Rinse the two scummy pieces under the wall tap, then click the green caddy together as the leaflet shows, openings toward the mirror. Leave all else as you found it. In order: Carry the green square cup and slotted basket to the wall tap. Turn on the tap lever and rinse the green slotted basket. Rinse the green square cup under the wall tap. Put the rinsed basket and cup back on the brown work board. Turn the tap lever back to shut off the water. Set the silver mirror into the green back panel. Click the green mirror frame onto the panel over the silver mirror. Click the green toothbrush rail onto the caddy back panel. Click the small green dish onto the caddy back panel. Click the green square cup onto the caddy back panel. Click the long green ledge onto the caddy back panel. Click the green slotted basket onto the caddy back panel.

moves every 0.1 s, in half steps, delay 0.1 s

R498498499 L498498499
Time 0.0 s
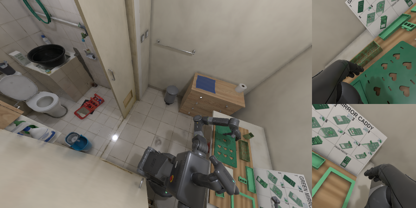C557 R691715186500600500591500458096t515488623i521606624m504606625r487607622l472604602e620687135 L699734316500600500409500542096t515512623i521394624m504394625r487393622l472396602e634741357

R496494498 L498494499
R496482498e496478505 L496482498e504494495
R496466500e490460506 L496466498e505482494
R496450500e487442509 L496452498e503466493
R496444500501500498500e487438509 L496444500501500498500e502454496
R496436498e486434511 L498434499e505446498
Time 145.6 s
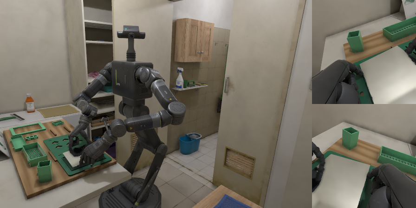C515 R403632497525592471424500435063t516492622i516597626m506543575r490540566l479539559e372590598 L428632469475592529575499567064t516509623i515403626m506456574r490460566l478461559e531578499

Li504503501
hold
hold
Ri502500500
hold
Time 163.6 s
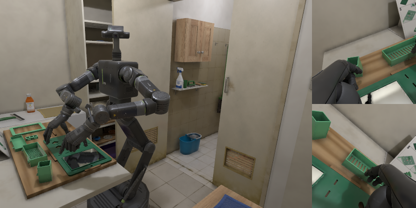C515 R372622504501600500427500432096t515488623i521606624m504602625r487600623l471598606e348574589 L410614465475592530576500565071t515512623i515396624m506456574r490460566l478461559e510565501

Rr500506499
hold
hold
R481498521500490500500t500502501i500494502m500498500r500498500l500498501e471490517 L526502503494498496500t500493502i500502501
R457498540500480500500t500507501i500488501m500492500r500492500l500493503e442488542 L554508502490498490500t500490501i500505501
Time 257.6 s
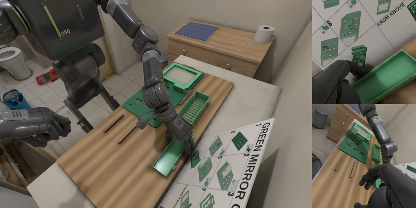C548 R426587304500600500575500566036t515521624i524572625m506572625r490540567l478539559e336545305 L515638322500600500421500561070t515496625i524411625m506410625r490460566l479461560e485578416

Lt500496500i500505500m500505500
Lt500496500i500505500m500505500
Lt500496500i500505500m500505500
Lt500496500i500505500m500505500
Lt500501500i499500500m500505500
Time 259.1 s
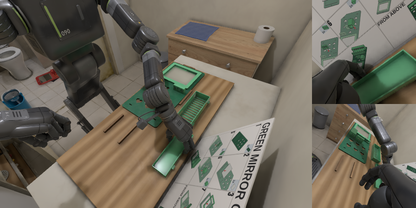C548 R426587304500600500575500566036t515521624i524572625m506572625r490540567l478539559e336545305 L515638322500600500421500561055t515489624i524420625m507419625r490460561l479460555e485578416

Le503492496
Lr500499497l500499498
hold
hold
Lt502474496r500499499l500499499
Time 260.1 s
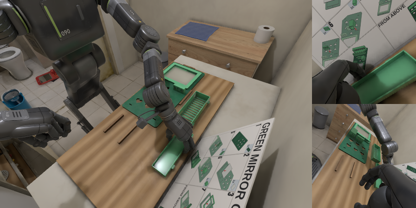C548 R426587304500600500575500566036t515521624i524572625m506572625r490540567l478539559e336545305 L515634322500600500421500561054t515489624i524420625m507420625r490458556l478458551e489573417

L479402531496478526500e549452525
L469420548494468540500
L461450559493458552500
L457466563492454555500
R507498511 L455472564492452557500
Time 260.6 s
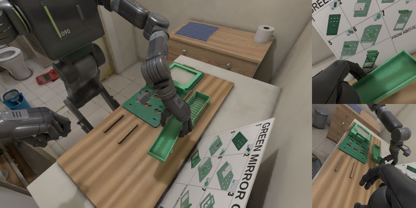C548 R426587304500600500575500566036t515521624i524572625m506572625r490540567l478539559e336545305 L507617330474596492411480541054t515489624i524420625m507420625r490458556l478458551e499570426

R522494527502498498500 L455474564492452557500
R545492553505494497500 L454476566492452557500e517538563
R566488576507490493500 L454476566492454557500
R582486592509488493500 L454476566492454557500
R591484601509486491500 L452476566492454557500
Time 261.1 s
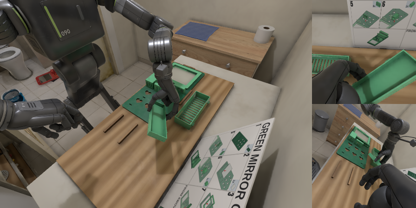C548 R436586314503600503572495569036t515521624i524572625m506572625r490540567l478539559e345547302 L495610344442575468419442511054t515489624i524420625m507420625r490458556l478458551e503579441

R596484606509486491500e594514481 L450476566492452557500
R596484608510486489500e599512485 L450478566492452557500
R598484609512486489500e606512491 L448478566490452557500
R598484609512486489500 L448478568490454557500e464566582
R593484604509486491500 L449478564490456555500e457562577
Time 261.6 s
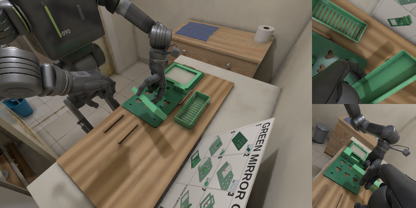C548 R459583340509599513563484576036t515521624i524572625m506572625r490540567l478539559e370551300 L483604358433542438454412491054t515489624i524420625m507420625r490458556l478458551e498593460

R582486594507488491500 L454480556493462550500e456552571
R568490578507490493500 L461484547494468540500
R551490558507492495500 L471486534496476530500
R533494539 L479490523497482520500
R516496518 L488494511
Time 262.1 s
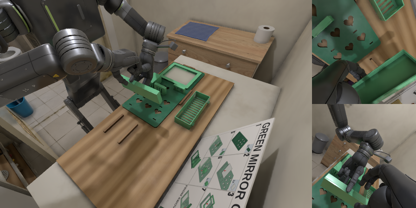C548 R476580359512597520555477580036t515521624i524572625m506572625r490540567l478539559e389553303 L474599368444516419489401488054t515489624i524420625m507420625r490458556l478458551e490602473

R503498506500500498500 L494496503499498504500
hold
hold
hold
hold
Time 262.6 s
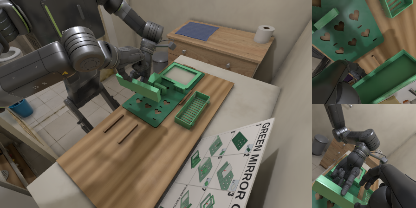C548 R477580360513597520554476580036t515521624i524572625m506572625r490540567l478539559e389553303 L473599369445514418493401488054t515489624i524420625m507420625r490458556l478458551e489603474

hold
hold
R496498499
L498498500
hold
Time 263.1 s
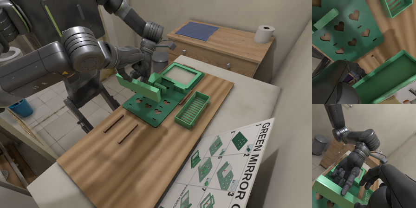C548 R477580360513597520554476580036t515521624i524572625m506572625r490540567l478539559e389553303 L473599369445514418493401488054t515489624i524420625m507420625r490458556l478458551e489603474

hold
R501506504 L498498502
R503516505
R505528507500500498500
R503534505
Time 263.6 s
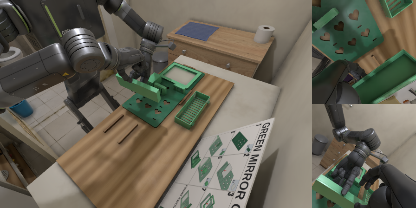C548 R478582360513597520554476580036t515521624i524572625m506572625r490540567l478539559e390555303 L473599369445514418493401488054t515489624i524420625m507420625r490458556l478458551e489603473

R503534506
R501528504
R501520504
R499514504
R499508504
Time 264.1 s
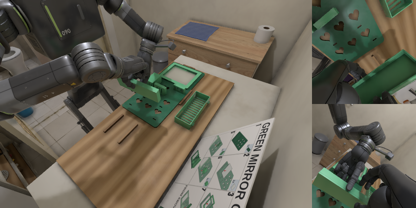C548 R478589361514597520554475580036t515521624i524572625m506572625r490540567l478539559e390558304 L473599369445514418493401488054t515489624i524420625m507420625r490458556l478458551e489603473

hold
hold
hold
Rt500505500i500496500m500495500
hold
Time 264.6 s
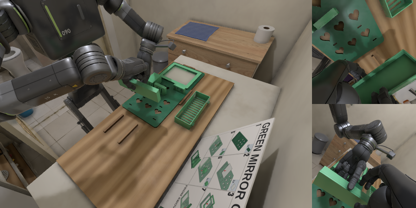C548 R479590361514597520554475580036t515521624i524572625m506572625r490540567l478539559e390559304 L473599369445514418493401488054t515489624i524420625m507420625r490458556l478458551e489603473

Rt500505500i500496500m500495500
Rt500504500i500496500m500495500
Rt500503500i500496500m500495500
Rt500503500i500496500m500495500
Rt500504500i500496500m500495500
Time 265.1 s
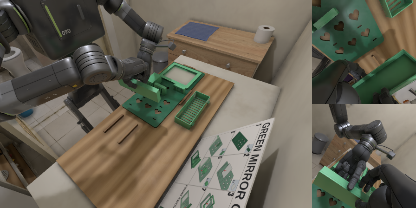C548 R479590361514597520554475580021t515528624i524565625m506563625r490540567l478539559e390559304 L473599369445514418493401488054t515489624i524420625m507420625r490458556l478458551e489603473

Rt500504500i500496500m500495500
Rt500499500i500496500m500495500
Ri500495500m500500499
Ri500495500m500501499
Rt500502500i500499500m500499500
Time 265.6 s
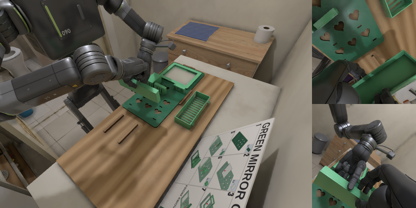C548 R479590361514597520554475580017t515528624i524559626m506560625r490540567l478539559e390559304 L473599369445514418493401488054t515489624i524420625m507420625r490458556l478458551e489603473

Rt501513497i499496498m500493498r500500498l501500499
Rt502525492i498490496m499487495r500500497l501500497
Rt503531487i497485494m499485492r500500497
Rm499485492r500500497l501500497
Ri497485494m499484492r500500497
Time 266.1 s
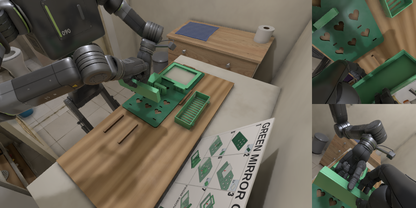C548 R479590361514597520554475580012t515531624i524559625m507558625r490540564l479539557e390559304 L473599369445514418493401488054t515489624i524420625m507420625r490458556l478458551e489603473

Rr500500497l501501498
Rr500500497l500500498
hold
Rr500501497l500500498
Lt502480497i499510499m499510498
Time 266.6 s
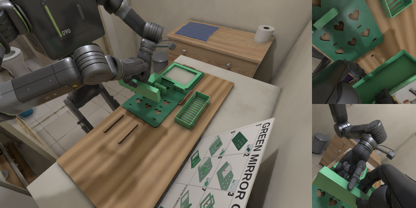C548 R479590361514597520554475580012t515531624i524558625m508558625r490540559l479539553e390559304 L473599369445514418492401488054t515489624i524420625m507420625r490458556l478458551e489603473

Lt501493500i500503500m500503500
Rt504529488r500501498l500501499 Lt500501500i500499500m500499500
Lt500501500i500499500
Lt500501500i500498500m500498500
Rm497483492r499502499l500501499 Lt500502500i500498500m500498500
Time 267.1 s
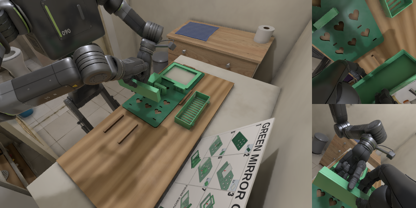C548 R479590361514597520554475580012t515531624i524558625m508558625r490541556l479541551e390559304 L473599369445514418492401488059t515491624i524418625m507418625r490458556l478458551e489603473

Lt500505500i500494500m500494500r500501501l500501501
Lt500509500i500490500m500490500r501503503l500502504
Li500491500m500490500r500501506l500501503
Lm500494500r500501505l501502504
Li500498500l501502503
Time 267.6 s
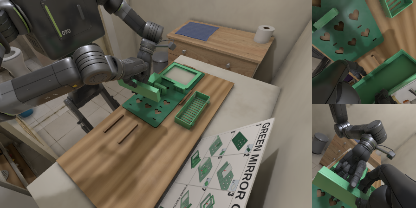C548 R479590361514597520554475580012t516531624i524558625m510558625r490543556l478542551e390559304 L473599369445514418492401488076t515499625i524408625m507408625r490460559l478460554e489603473

Ri497486495m495483491 Lr500500502l501501503
L501498506r500500502
L513494524r500500502
L528490544498502498500r500500502l500500501
L549486567500510488500l500500501
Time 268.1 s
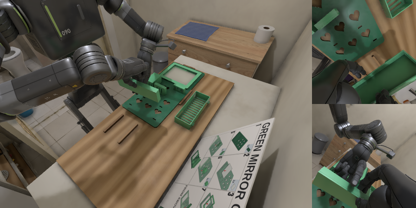C548 R478590361514597521554475580012t516531624i524558625m510558625r490543556l478542551e390559304 L474598371445514418492401488080t515501624i524406625m507406625r490460564l479461558e490602477

R501500504 L562484579501520478500
R508518517498502502500t504530488m495482490 L563482571501532464500r500500501
R518542533494504503500 L557484556502540456500
R529570552491506507500 L552486548503546450500l500500501
R538584564489508509500i498486494m500486493e563516527 L548486545503546450500
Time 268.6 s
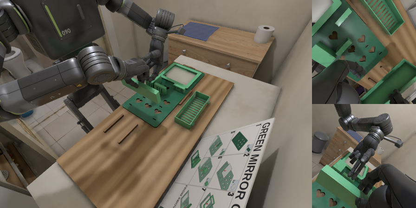C548 R481595365513598518556478580012t517531624i523559626m505556625r490543556l478542551e394561306 L488596387434530432466406491080t515501624i524406625m507406625r490460566l479461559e498591487

R539588568489508509500e566518531 L546484545503548450500
R536578564489508507500e562516533 L546484547503548450500
R526560548491506505500t501531487m497486492 L544484546503546450500
R517544535494504503500 L544486545501546448500
R508524517 L542486544501546448500
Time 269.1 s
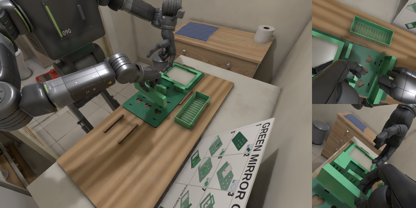C548 R489614379507599509561489578012t517530624i524558625m506556625r490543556l478542551e408565313 L499594400431561460431428510080t515501624i524406625m507406625r490460566l478461560e504580492

Rt501531487m501487493 L540484544503546450500
L540484544503546450500
L540486544503546450500
L540488546503546448500
L538488548503546450500
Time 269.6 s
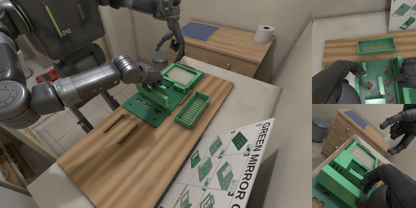C548 R490616380507599508562489578012t516531624i524558625m507557625r490543556l478542551e409565314 L511592411452586485417460538080t515501624i524406625m507406625r490460566l478461560e505572501

L540488548503546450500
L538488548503546450500
L532490543502542454500
Rt501530488m498485493 L527492536501536462500
L520492527500526472500
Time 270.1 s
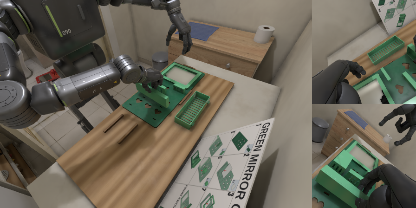C548 R490616380507599508562489578012t516531624i524558625m507557625r490543556l478542551e409565314 L521590423487599499427491567080t515501624i524406625m507406625r490460566l478461560e500562516

R498498500 L515494520501520478500
hold
hold
hold
L498498500500500500500
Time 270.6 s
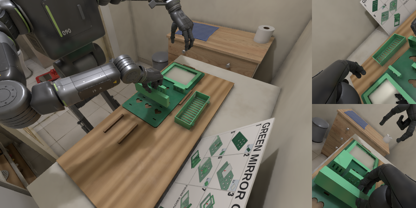C548 R490616380507599508562489578012t515531624i524558625m507558625r490543556l478542551e409565314 L525589427500600500434499575080t515501624i524406625m507406625r490460566l478461560e497559521

hold
R496496499i498487495m498484491
hold
R496496497
Ri497490496m495483491
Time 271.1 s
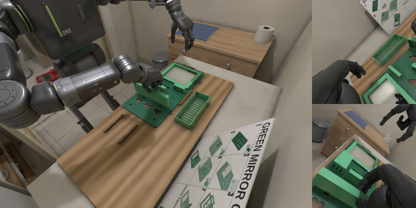C548 R490616380507599508562489578012t515530624i525557625m510557625r490543556l478542551e408565314 L525589427500600500434499576080t515501624i524406625m507406625r490460566l478461560e497558521

hold
hold
R498508500498506502500
R500518502495512503500
R499524504495512505500t504531487m495482490
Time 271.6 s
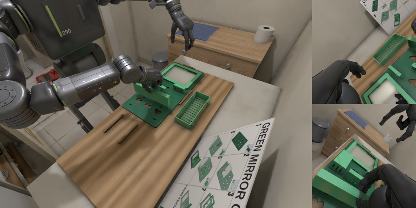C548 R490617380506600507564490577012t515530624i525557625m510558625r490543556l478542551e409565314 L525589427500600500434499575080t515501624i524406625m507406625r490460566l478461560e497558521

R500518502495510503500
R500510500
R498502500498504500500i497488495m499485492
hold
hold
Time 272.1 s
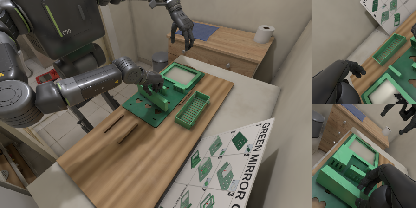C548 R490621380505600504568494573012t516530624i524558625m505557625r490543556l478542551e410566315 L525589427500600500434499575080t515501624i524406625m507406625r490460566l478461560e497559521

R498498500m501486493
R498498500500498500500
R498498500500496500500
R498498500500492500500
R496498499500490500500t502530488m498485492
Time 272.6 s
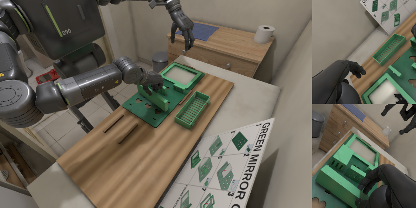C548 R490621380504600504567494574012t516531624i524558625m507557625r490543556l478542551e410566315 L525589427500600500434499575080t515501624i524406625m507406625r490460566l478461560e497559521

R496498499500488502500
R496498499500486502500
R498498500500486500500
R496500501502486500500m501486493
R496502501502490500500
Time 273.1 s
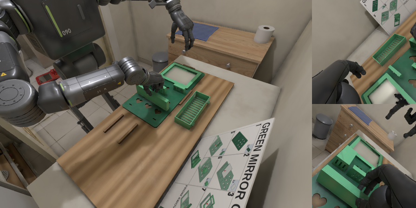C548 R490621380503600504560495580012t516531624i524558625m504557625r490543556l478542551e411566316 L525589427500600500434499575080t515501624i524406625m507406625r490460566l478461560e497559521

R496506499500494500500
R498508500
R498510500
R498508500
R496508499
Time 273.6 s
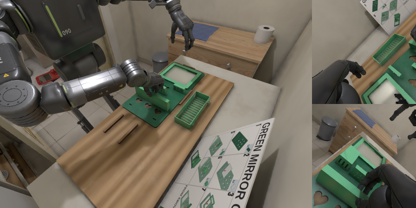C548 R490623381503600505556494583012t516531624i524558625m505557625r490543556l478542551e411568317 L525589427500600500434499575080t515501624i524406625m507406625r490460566l478461560e497559521

R496508499t501530488
R496512499
R496516497
R498498500
hold
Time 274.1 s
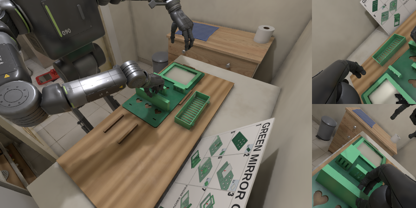C548 R490624381503600505556494582012t515531624i524558625m505557625r490543556l478542551e411568317 L525589427500600500434499576080t515501624i524406625m507406625r490460566l478461560e497558521

R498498500
hold
hold
hold
Rt500517494i499492497m500492496
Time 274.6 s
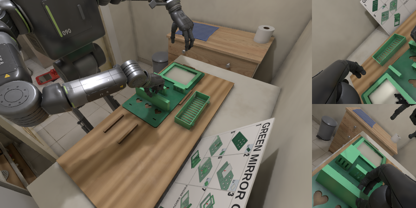C548 R490623381503600505556495582012t515531624i524558625m505557625r490543556l478542551e411568317 L525589427500600500434499575080t515501624i524406625m507406625r490460566l478461560e497559521

Rt500502500i500499500m500499500
Rt500499500i500501500m500501500
Rt500499500i500502500m500502500
Rt500499500i500502500m500502500
Rt500498500i500503500m500503500
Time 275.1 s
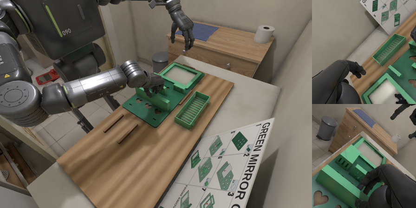C548 R490623381503600505556494582016t515528625i524560625m505559625r490543556l478542551e411568317 L525589427500600500434499575080t515501624i524406625m507406625r490460566l478461560e497559521

Rt500493500i500508500m500509500r500499502l500499501
Rt500493500i500510500m500511500r500498506l501498505
Rt500496500r500499504l500499504
Rm501504500r500497504l501499506
R496498499t500501500i499501500r500498504
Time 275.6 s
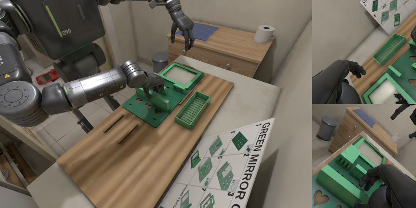C548 R490624381503600505556494583034t515522625i524571625m506571626r490541560l478540555e411568317 L525589427500600500434499575080t515501624i524406625m507406625r490460566l478461560e497559521

Rl501499504
R496492499l500500502
R498482500r500501502
R492470497495502503500
R483464494486506510500
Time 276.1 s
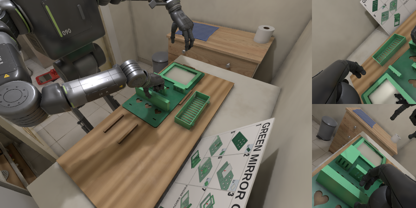C548 R490623381503600505556494583034t515522625i523571625m506571625r490539565l478539559e411568317 L525589427500600500434499575080t515501624i524406625m507406625r490460566l478461560e497559521

R473468490477510517500
R471482490473512520500
R473500490475510517500
R483512494486506510500
R492514497
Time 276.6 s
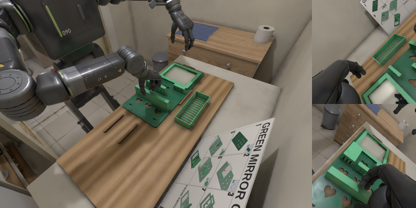C548 R484618378490599487562516577034t515522625i523571625m506571625r490540566l478539560e415559316 L525589427500600500434499575080t515501624i524406625m507406625r490460566l478461560e497559521

hold
R498502500
hold
hold
hold
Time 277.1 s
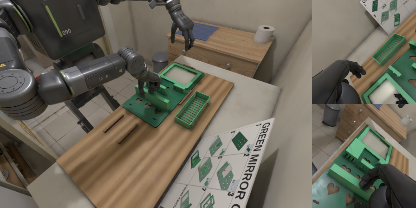C548 R484620377489599487562517577034t515522625i523571625m506571625r490540566l478539560e415559317 L525589427500600500434499576080t515501624i524406625m507406625r490460566l478461560e497559521

R498504500
R498510500
R496514499i501500500
R496520497i501502501
R494522497m500503501
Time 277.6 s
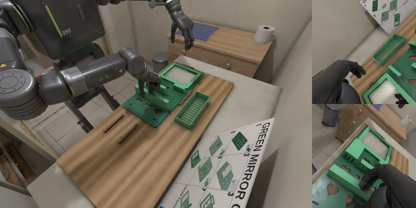C548 R484620378490599488562516577031t515522625i523568624m506569625r490540566l478539560e415560317 L525589427500600500434499575080t515501624i524406625m507406625r490460566l478461560e497559521

R495524495
R493526495i501506502m500504501
R493528495i501507502m500505502
R491530493i501508502m500506502
R491530493i501510502
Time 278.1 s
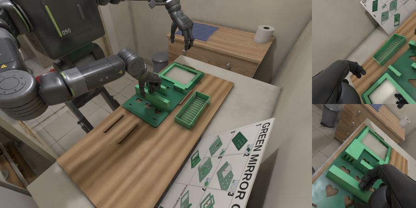C548 R485621379491599489562514577030t515522625i523566624m506568624r490540566l478539560e415561317 L525589427500600500434500575080t515501624i524406625m507406625r490460566l478461560e497559521

Ri501511503m500507502
R491532493i501512503m500508503
Ri502513503
Ri502514503m501509503
Ri502515503
